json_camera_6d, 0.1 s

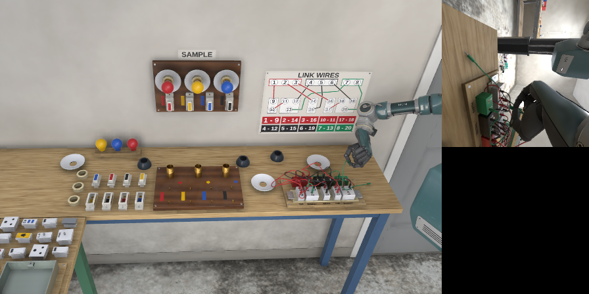R 480 65 1467, -72 68 14, 41 58 -71, 0, tips 16 39 107, 19 53 109, 7 45 62, -10 44 55, -22 42 51. Base. Camera 1916, 3 -78 -63
{"arm": {"position": [0.480, 0.065, 1.467], "rotation": [0.557, 0.455, 0.695, 0.408, 0.579, -0.706], "gripper": 0.000, "thumb": [0.016, 0.039, 0.107], "index": [0.019, 0.053, 0.109], "middle": [0.007, 0.045, 0.062], "ring": [-0.010, 0.044, 0.055], "little": [-0.022, 0.042, 0.051]}, "base": [0.000, 0.000, 0.000]}

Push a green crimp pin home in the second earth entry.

{"arm": {"position": [0.472, 0.083, 1.477], "rotation": [0.527, 0.549, 0.648, 0.268, 0.616, -0.741], "gripper": 0.000, "thumb": [0.022, 0.067, 0.084], "index": [0.026, 0.026, 0.084], "middle": [0.007, 0.045, 0.063], "ring": [-0.010, 0.044, 0.055], "little": [-0.022, 0.041, 0.051]}, "base": [0.000, 0.000, 0.000]}
